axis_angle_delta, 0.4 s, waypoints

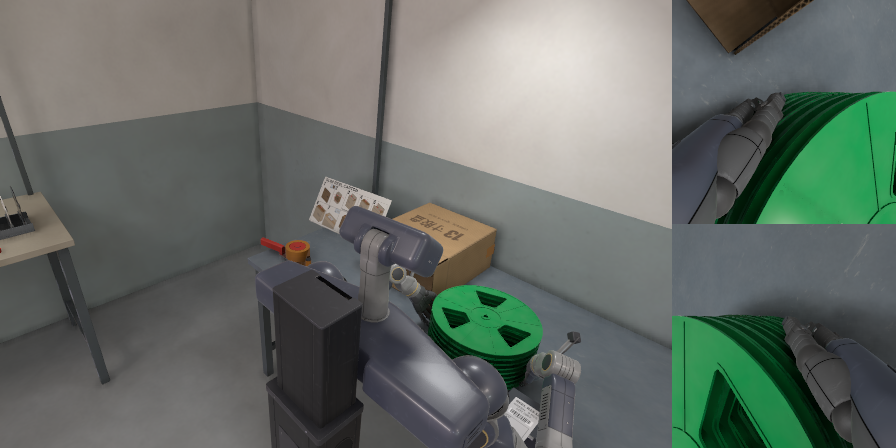R 560 -114 99, 28 93 -25, 47 -36 -81, 30, tips 55 104 74, 26 143 97, 4 154 101, -17 144 98, -39 123 85. L 561 117 99, 26 -93 -25, -48 -35 81, 29, tips 55 -104 74, 26 -143 97, 5 -153 102, -17 -145 98, -40 -122 85. Base. Camera -468 -428 996, 60 65 -46, 74 -67 2

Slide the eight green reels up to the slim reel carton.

right position: -0.2 0.9 0.2; rotation: 0.89 -0.01 0.46 2.2; gripper: 1.5; thumb: 0.0 0.0 0.0; index: 0.0 0.0 0.0; middle: 0.1 -1.0 1.1; ring: -0.1 -0.8 0.9; little: 0.0 0.0 0.0
left position: -0.2 -0.7 0.1; rotation: -0.90 0.21 -0.39 2.1; gripper: 1.4; thumb: -0.1 -0.1 0.0; index: 0.0 0.0 -0.1; middle: -0.1 1.1 0.9; ring: -0.4 0.1 0.1; little: 0.0 0.1 0.1
base: -1.2 1.2 0.0
